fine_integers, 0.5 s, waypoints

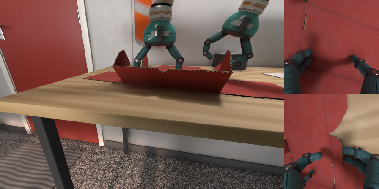R 638 -196 53, 18 28 -94, -27 -91 -32, 45, tips 0 -31 130, 12 31 131, -12 31 130. L 552 9 18, 1 0 -100, 1 -100 0, 101, tips 0 58 145, 12 -60 146, -12 -60 146. Base. Camera 177 11 96, 93 11 -35, 12 -99 0
63772,-19642,5303,-27879,4325,-1925,4549,0,-3144,12960,1152,3097,13077,-1151,3132,12995,55190,900,1807,-31393,-221,-217,10099,0,5832,14514,1152,-5961,14621,-1151,-5993,14586,0,0,0

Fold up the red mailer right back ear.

65113,-13746,4882,-29360,3584,-1014,4532,0,-3118,12969,1151,3085,13066,-1151,3081,12974,55143,1006,525,-31486,-176,-89,9704,0,5745,14614,1151,-5749,14720,-1152,-5673,14684,-4,5,2
